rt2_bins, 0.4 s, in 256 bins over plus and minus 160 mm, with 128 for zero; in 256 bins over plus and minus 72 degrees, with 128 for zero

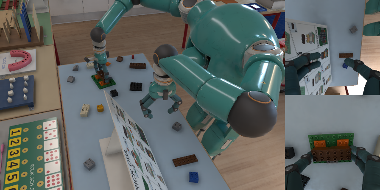R 468 -351 36, -1 0 -100, 20 -98 0, 89, tips 0 -56 145, 12 50 147, -12 50 147. L 352 161 202, 0 0 -100, -99 13 0, 56, tips 0 37 134, 12 -36 136, -12 -36 136. Base. Camera 618 707 804, -26 -71 -65, -95 32 3

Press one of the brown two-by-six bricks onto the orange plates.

0 128 128 122 128 128 128 104 128 128 128 128 128 128 128 128 128 128 128 128 128 128 128 141 128 128 128 128 128 128 128 128 128 128 128 128
